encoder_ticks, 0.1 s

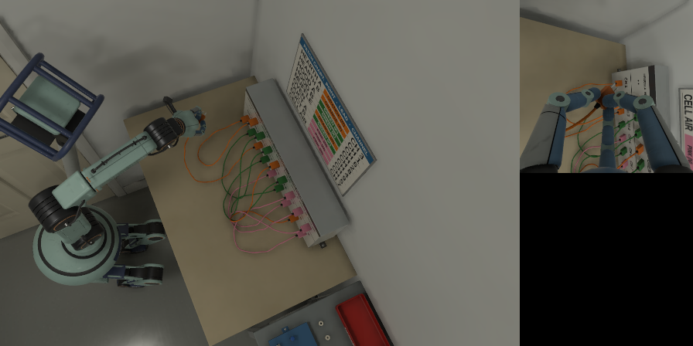R joints -39 -13 92 10 49 35, 410 325 233, 37 59 -71, 93 -19 33, 12, tips 0 -18 145, 2 1 138, -16 13 146. Torso joints 5. Base. Camera 496 -347 1478, 9 35 -93, 100 -4 8
1608,1896,3093,2162,2611,2447,12,0,-18,145,2,1,138,-16,13,146,5,0,0,2048

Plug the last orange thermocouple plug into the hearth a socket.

1561,1949,3050,2012,2570,2654,0,0,-6,139,2,1,138,-3,-3,137,5,0,0,2048
